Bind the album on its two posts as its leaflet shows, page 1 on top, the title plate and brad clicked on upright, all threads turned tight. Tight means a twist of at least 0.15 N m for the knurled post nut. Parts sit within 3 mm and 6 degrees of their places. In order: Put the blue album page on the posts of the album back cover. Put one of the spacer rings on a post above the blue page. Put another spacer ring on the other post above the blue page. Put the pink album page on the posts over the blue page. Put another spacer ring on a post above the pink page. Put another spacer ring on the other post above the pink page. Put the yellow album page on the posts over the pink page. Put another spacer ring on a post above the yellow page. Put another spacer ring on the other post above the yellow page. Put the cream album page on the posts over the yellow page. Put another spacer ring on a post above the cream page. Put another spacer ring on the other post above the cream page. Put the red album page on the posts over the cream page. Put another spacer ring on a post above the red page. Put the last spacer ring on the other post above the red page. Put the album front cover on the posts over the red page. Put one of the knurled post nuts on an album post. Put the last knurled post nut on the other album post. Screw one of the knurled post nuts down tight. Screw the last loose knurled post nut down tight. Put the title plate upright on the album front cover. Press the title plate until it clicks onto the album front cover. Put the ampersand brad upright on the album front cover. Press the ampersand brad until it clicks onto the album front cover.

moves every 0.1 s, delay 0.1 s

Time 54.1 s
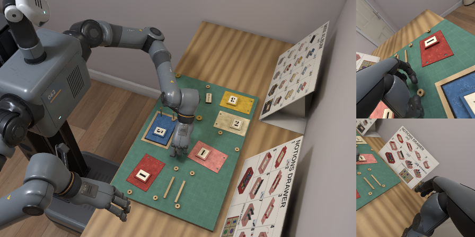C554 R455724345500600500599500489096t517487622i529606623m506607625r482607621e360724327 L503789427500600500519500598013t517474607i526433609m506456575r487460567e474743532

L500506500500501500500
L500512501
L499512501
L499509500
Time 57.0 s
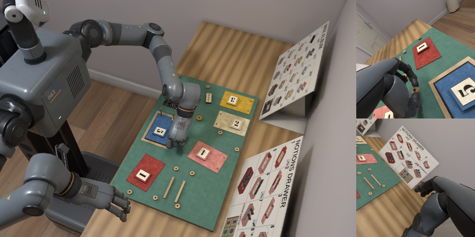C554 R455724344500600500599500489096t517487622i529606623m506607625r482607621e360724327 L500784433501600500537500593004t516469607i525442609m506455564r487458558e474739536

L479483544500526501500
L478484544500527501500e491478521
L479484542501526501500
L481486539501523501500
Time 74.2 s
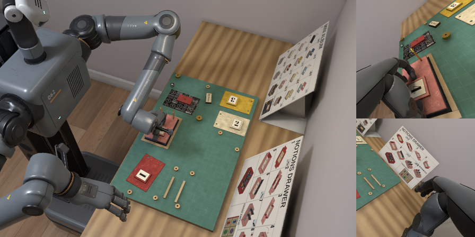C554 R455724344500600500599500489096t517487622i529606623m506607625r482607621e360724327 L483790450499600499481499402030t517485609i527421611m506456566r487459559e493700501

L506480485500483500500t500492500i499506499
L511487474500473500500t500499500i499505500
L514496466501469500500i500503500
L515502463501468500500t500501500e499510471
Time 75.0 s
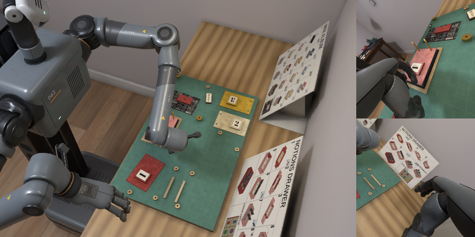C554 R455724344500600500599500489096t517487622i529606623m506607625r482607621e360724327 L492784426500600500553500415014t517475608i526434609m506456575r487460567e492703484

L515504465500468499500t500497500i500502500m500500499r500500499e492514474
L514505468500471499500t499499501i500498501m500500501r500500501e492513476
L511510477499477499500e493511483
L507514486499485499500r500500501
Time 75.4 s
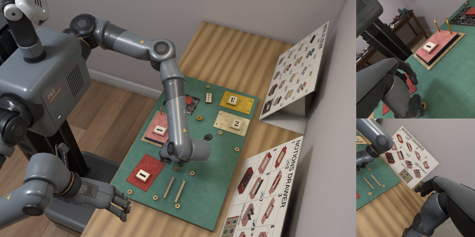C554 R455724344500600500599500489096t517487622i529606623m506607625r482607621e360724327 L499785411500600501587501450011t517473607i526436608m506456574r487460566e489709472

L504508494499492500500i500499500
hold
L500500501
hold
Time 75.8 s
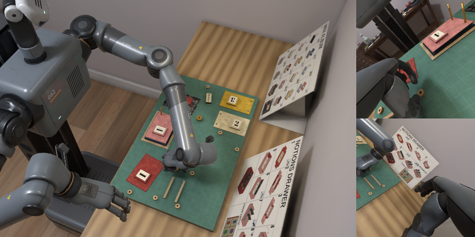C554 R455724345500600500599500489096t517487622i529606623m506607625r482607621e360724327 L500789407499600500593501464012t517473608i526434609m506456575r487460567e487713469

hold
L500504500
L500508500
L499511500
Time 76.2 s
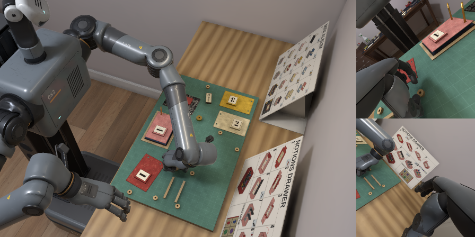C554 R455724345500600500599500489096t517487622i529606623m506607625r482607621e360724327 L500790407500600500593500464012t517473608i526434609m506456575r487460567e487713469

L499511500500500499500
L500509501
L500506501
L500503500
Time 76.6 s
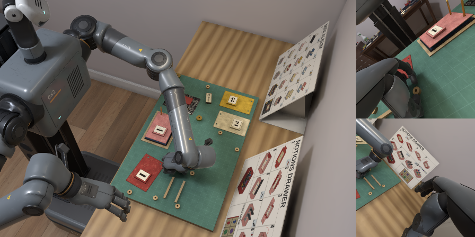C554 R455724344500600500599500489096t517487622i529606623m506607625r482607621e360724327 L500794407500600500593500464012t517473608i526434609m506456575r487460567e487716468

hold
Lt500501500
Lt501498500i500502500
Lt500495500i499504500
L500501500
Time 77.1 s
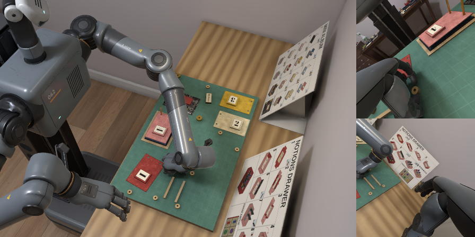C554 R455724345500600500599500489096t517487622i529606623m506607625r482607621e360724327 L500795407500600500593500464011t517473607i526435609m506456575r487460567e486716468

Li500504500
Li499504500
Li499504500
Lt500498500i499504500
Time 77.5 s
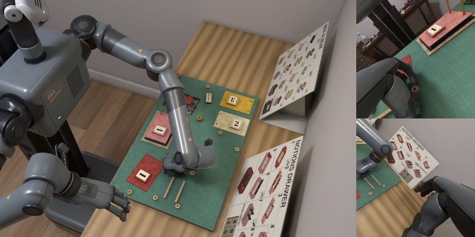C554 R455724345500600500599500489096t517487622i529606623m506607625r482607621e360724327 L500795407500600500593500464004t517469607i525439609m506456575r487460567e486716468

Lt500501500i500501500
Lt501498499i500502499m500500497r500500497
Li500503498
Lt501496498i500505498m500500497r500500497
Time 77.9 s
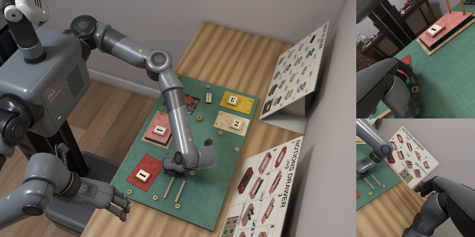C554 R455724345500600500599500489096t517487622i529606623m506607625r482607621e360724327 L500795407500600500593500464004t517469607i525440608m506456573r487460565e486716468

Lm500500497r500500497
Lm500500497r500500497
Lm500500497r500500497
Lm500500497r500500497
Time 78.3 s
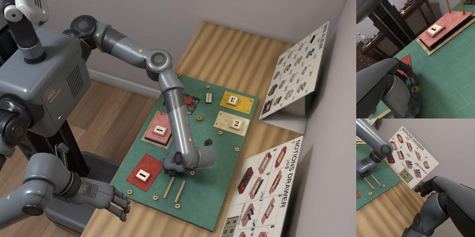C554 R455724345500600500599500489096t517487622i529606623m506607625r482607621e360724327 L500795407500600500593500464003t517468606i525441608m506456569r487460561e486716468

L500499500
L500490501500499500500m500500497r500499497
L500480504500496500500
L500476516500490500500m500500497e513481529
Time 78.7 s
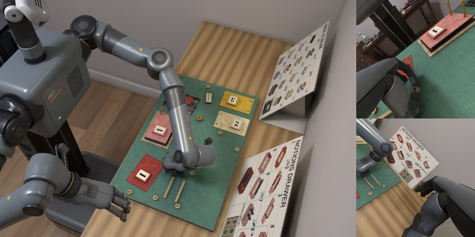C554 R455724344500600500599500489096t517487622i529606623m506607625r482607621e360724327 L500792407500600500594500465003t517468606i525441608m506456566r487459558e487715469

L499477530500484500500m500499498r500499499e516477547
L499482541500480501500e514479558
L499487547500479501500e509483562
L498490549500479501500e502484563
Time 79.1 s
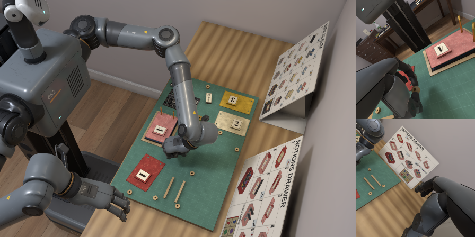C554 R455724345500600500599500489096t517487622i529606623m506607625r482607621e360724327 L500783421501600500599499489004t517468606i525441608m506455564r487458557e493706487

L498490549500478501500e495482562
L498490549500478501500
L498489548500479500500
L498490545500480500500
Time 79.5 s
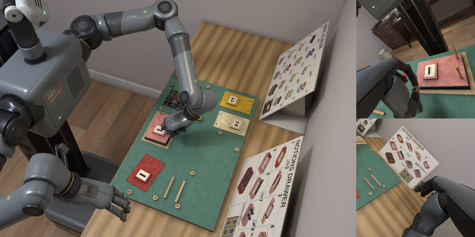C554 R455724344500600500599500489096t517487622i529606623m506607625r482607621e360724327 L499779443501600500598499522004t517468606i525441608m506455564r486458557e491699515

L499491542500482501500
L499493533500486501500
L499495523500490501500e485489521
L500497512e492493510
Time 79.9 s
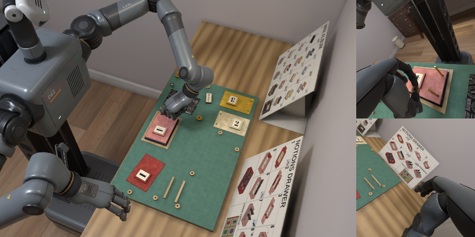C554 R455723345500600500599500489096t517487622i529606623m506607625r482607621e360724327 L498775459500600499589500546004t517468606i525441608m506455564r486458557e481694536

L501499503501499500500
hold
L500500500
L500500501
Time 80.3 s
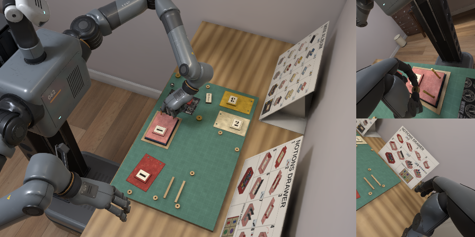C554 R455724344500600500599500489096t517487622i529606623m506607625r482607621e360724327 L498775461500600500588500548004t517468606i525441608m506455564r486458557e479692538

L499502504t500497500r500499500
L499504507499500501500
L499505507499500502500
L500505504t501495499i500505498
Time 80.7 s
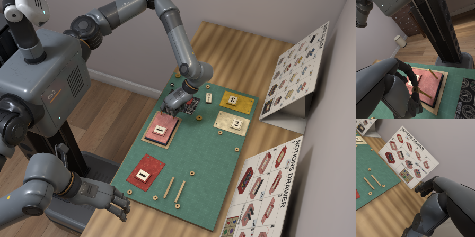C554 R455724344500600500599500489096t517487622i529606623m506607625r482607621e360724327 L498776463499600499588501548004t517469607i525441608m506455564r486457557e479693539

L500506501500500501500
L500506500
hold
hold
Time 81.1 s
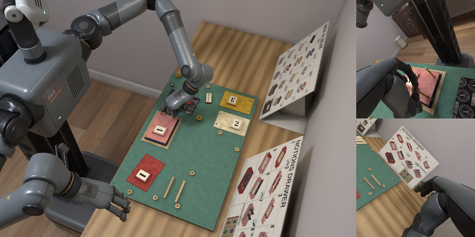C554 R455724344500600500599500489096t517487622i529606623m506607625r482607621e360724327 L498779463498600499588502548003t517468607i525441609m506455564r486457557e479694539

hold
L499506500
L499512500
L500517501
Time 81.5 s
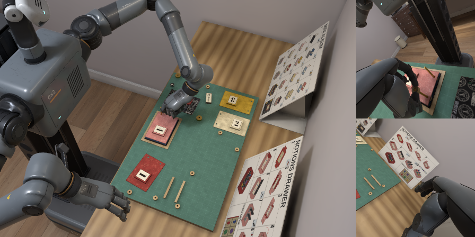C554 R455724345500600500599500489096t517487622i529606623m506607625r482607621e360724327 L497780463498600499588502548003t517468607i525441609m506455564r486457557e479694539

L500519501
L500519500
L500517500
L500512500
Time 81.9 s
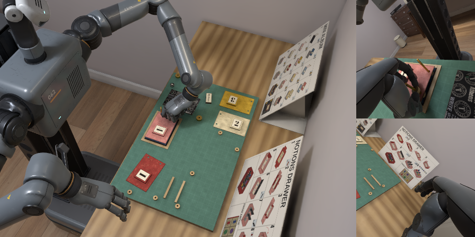C554 R455724345500600500599500489096t517487622i529606623m506607625r482607621e360724327 L498788463497600499588503548003t517468607i525441609m506455564r486457557e481698537

L499508500
L499504500
hold
L500502501
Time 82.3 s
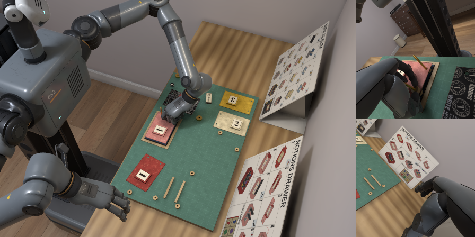C554 R455724345500600500599500489096t517487622i529606623m506607625r482607621e360724327 L498791463498600499588502548003t517468607i525441609m506455564r486457557e481700537

Le501497498
hold
hold
L500500500
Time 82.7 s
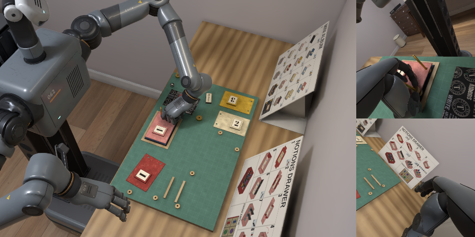C554 R455724344500600500599500489096t517487622i529606623m506607625r482607621e360724327 L498791463498600499588502548003t517468607i525441609m506455564r486457557e482699536

hold
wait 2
Lt501497500i500504498
Lt500499500i500502499
Lt500501500i500499500
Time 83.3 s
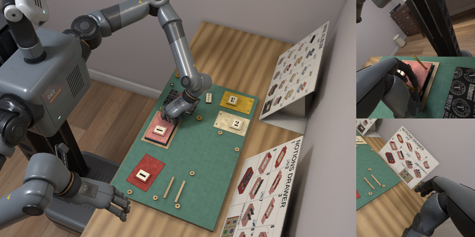C554 R455724345500600500599500489096t517487622i529606623m506607625r482607621e360724327 L498791463498600499588502548003t517468607i525441609m506455564r486457557e482699536

L500501500i500499500
Lt500502500i500498500
Lt500503500i500498500
Lt500505501i500495500m500500501
